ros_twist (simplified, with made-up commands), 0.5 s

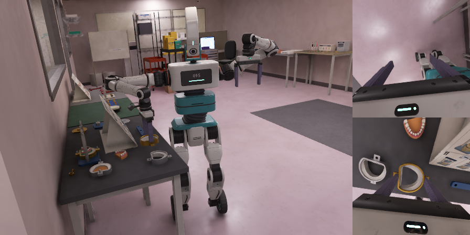R 383 -348 936, 0 0 -100, -97 -25 0, 89. L 312 277 1174, 0 0 -100, 0 -100 0, 128. Base. Camera 1757 -339 1498, -94 11 -32, 14 99 -7

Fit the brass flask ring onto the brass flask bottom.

right_twist: {linear: {x: 0.133, y: -0.147, z: 0.114}, angular: {x: 0.00, y: 0.00, z: -0.53}}
right_gripper: {position: 0.077}
left_twist: {linear: {x: 0.000, y: 0.000, z: 0.000}, angular: {x: 0.00, y: 0.00, z: 0.00}}
left_gripper: {position: 0.128}
cmd_vel: {linear: {x: 0.000, y: 0.000}, angular: {z: 0.000}}
